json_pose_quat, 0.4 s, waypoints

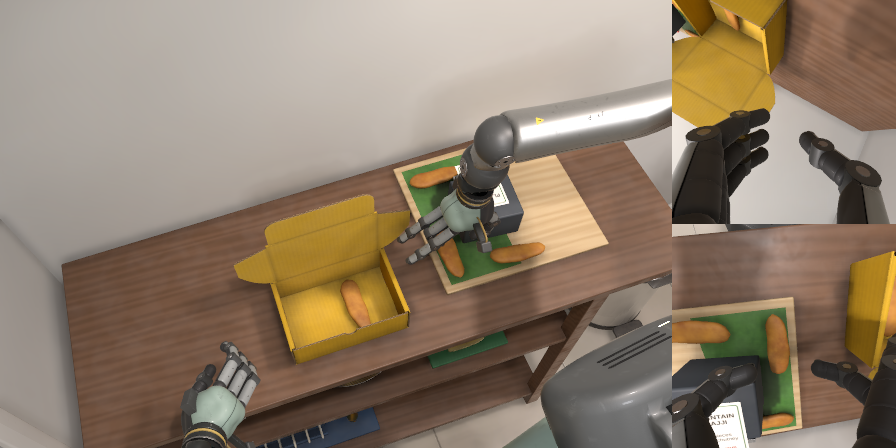R 509 -187 112, 3 10 -99, 28 95 10, 50, tips 0 -34 130, 23 101 131, 0 33 132, -23 102 129. L 498 298 210, 75 -44 -50, 22 87 -44, 31, tips 0 25 145, 23 -23 146, 0 -23 146, -23 -23 146. Base. Camera 70 283 1226, 46 -23 -86, -54 -84 -6
{"right": {"position": [0.509, -0.187, 0.112], "rotation": [0.007, 0.144, 0.988, 0.051], "gripper": 0.050, "thumb": [0.000, -0.034, 0.130], "index": [0.023, 0.101, 0.131], "middle": [0.000, 0.033, 0.132], "ring": [-0.023, 0.102, 0.129]}, "left": {"position": [0.498, 0.298, 0.210], "rotation": [0.431, 0.001, 0.866, -0.253], "gripper": 0.031, "thumb": [0.000, 0.025, 0.145], "index": [0.023, -0.023, 0.146], "middle": [0.000, -0.023, 0.146], "ring": [-0.023, -0.023, 0.146]}, "base": [0.000, 0.000, 0.000]}

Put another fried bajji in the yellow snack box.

{"right": {"position": [0.514, -0.194, 0.111], "rotation": [0.008, 0.144, 0.988, 0.052], "thumb": [0.000, -0.035, 0.130], "index": [0.023, 0.103, 0.129]}, "left": {"position": [0.498, 0.298, 0.209], "rotation": [0.430, 0.006, 0.867, -0.252]}}
